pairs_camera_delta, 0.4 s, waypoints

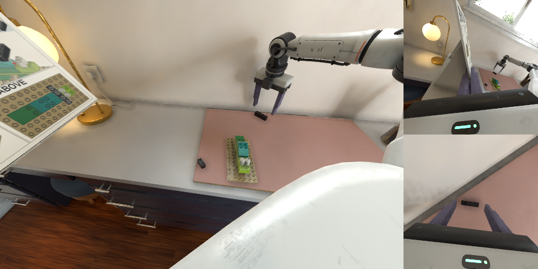R 294 -128 643, 13 61 78, 65 54 -54, 86. L -408 63 15, 29 -50 81, 85 -25 -46, 3. Base. Camera 440, 0 -70 -71

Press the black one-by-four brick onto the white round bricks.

R: position x=-2 y=+7 z=+9 rotation rx=+0.1 ry=-0.1 rz=+0.0 | L: position x=+0 y=-1 z=-1 rotation rx=+0.8 ry=+0.9 rz=+0.2 grip=-3 | base forward=+0 left=+0 turn_left=+0.0
